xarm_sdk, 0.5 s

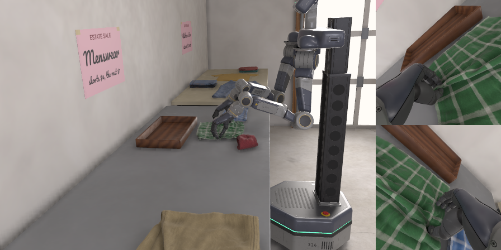R 505 80 775, 0 0 -100, 100 -2 0, 54, tips 15 12 124, 21 80 125, 4 81 125, -13 78 122, -27 80 110. L 510 313 773, 9 0 -100, -100 2 -9, 0, tips 16 -44 122, 21 -57 124, 4 -58 124, -13 -55 122, -28 -57 109. Base. Camera 389 1973 1357, 16 -94 -30, -99 -15 -5
right.set_servo_cartesian([505.2, 79.9, 774.6, -179.8, -0.1, 88.8])
right.set_gripper_position(478)
right.move_thumb(14.8, 11.6, 124.2)
right.move_index(20.6, 80.4, 125.4)
right.move_middle(3.6, 80.7, 124.9)
right.move_ring(-12.5, 77.5, 121.6)
right.move_little(-27.2, 79.6, 109.6)
left.set_servo_cartesian([510.2, 312.5, 773.1, -174.6, 0.1, -91.2])
left.set_gripper_position(0)
left.move_thumb(15.6, -44.0, 121.7)
left.move_index(21.2, -57.2, 124.4)
left.move_middle(4.4, -57.6, 124.3)
left.move_ring(-12.5, -54.5, 121.9)
left.move_little(-28.0, -56.6, 109.0)
base.move(0.0, 0.0, 0.0)

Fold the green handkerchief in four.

right.set_servo_cartesian([499.1, 79.2, 770.0, -179.2, 0.2, 88.8])
right.set_gripper_position(547)
right.move_thumb(15.0, 10.9, 124.6)
right.move_index(21.5, 85.3, 125.4)
right.move_middle(4.7, 87.9, 125.9)
right.move_ring(-12.5, 82.6, 121.6)
right.move_little(-27.2, 84.6, 109.6)
left.set_servo_cartesian([510.2, 312.4, 771.2, -174.8, 0.0, -91.2])
left.move_thumb(15.8, -48.1, 120.5)
left.move_index(20.8, -52.1, 122.7)
left.move_middle(4.4, -58.0, 124.2)
left.move_ring(-12.6, -54.4, 121.9)
left.move_little(-27.9, -56.6, 109.0)
base.move(0.0, 0.1, 0.0)
